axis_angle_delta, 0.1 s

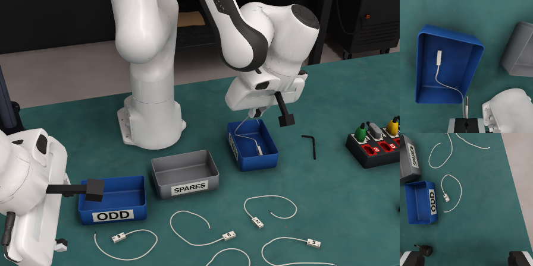R 494 38 255, -13 42 -90, 87 -39 -31, 80. L 269 548 156, -22 -19 -96, 4 -98 19, 1. Camera 1051 2 847, -70 35 -63, 44 90 1

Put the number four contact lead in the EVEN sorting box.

right position: 0.0 0.0 0.0
left position: 1.8 -0.3 -2.6; rotation: 0.72 -0.70 -0.06 0.5; gripper: 0.4
